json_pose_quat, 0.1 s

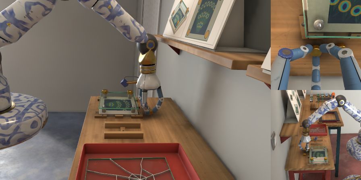R 609 70 25, 10 0 -99, 48 87 5, 19, tips 0 -16 146, 15 9 146, -16 9 146. Base. Camera 462 -717 342, 11 95 -29, 99 -10 6
{"arm": {"position": [0.609, 0.070, 0.025], "rotation": [0.050, 0.251, 0.967, 0.013], "gripper": 0.019, "thumb": [0.000, -0.016, 0.146], "index": [0.015, 0.009, 0.146], "middle": [-0.016, 0.009, 0.146]}, "base": [0.000, 0.000, 0.000]}

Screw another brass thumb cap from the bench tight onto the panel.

{"arm": {"position": [0.610, 0.070, 0.050], "rotation": [0.051, 0.136, 0.989, 0.008], "gripper": 0.004, "thumb": [0.000, 0.000, 0.138], "index": [-0.004, -0.002, 0.134], "middle": [0.003, -0.002, 0.135]}}
